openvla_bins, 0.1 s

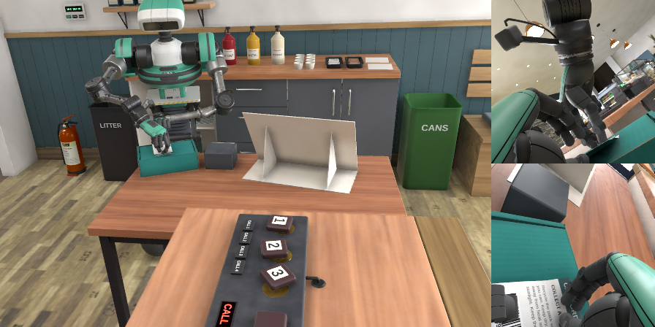R -347 -56 1847, 6 91 42, 90 13 -42, 8, tips 15 37 123, 23 58 124, 6 60 124, -10 41 61, -21 40 55. L -370 -107 1923, 24 80 -55, -7 58 81, 16, tips 15 -31 124, 24 -62 125, 6 -62 125, -10 -40 66, -21 -39 60. Base. Camera 814, -5 -90 -43

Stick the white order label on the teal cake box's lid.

128 128 128 128 128 128 34 128 127 128 128 128 128 128 128 128 128 128 129 128 128 128 128 128 129 128 128 128 43 128 128 128 128 128 128 128 128 128 128 128 128 128 128 128 128 128 128
